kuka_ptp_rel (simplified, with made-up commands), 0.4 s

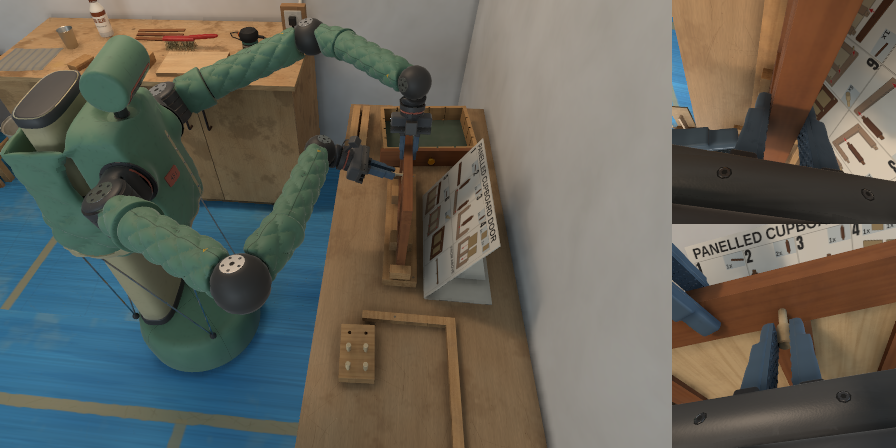R joints 108 40 -103 122 29 -82 -84, 821 -98 263, 94 -8 -32, -8 -100 0, 12. L joints 108 23 -94 79 -65 83 -39, 875 -29 271, -2 -27 -96, 100 -8 0, 24. Torso joints 499. Base. Camera 721 -1030 1096, -4 66 -75, 100 3 -3

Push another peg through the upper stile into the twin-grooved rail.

R: PTP_REL {A1 -0.42, A2 -0.31, A3 0.10, A4 -2.43, A5 -0.15, A6 1.81, A7 -0.98}
R: GRIP(0.0)
L: GRIP(0.0)
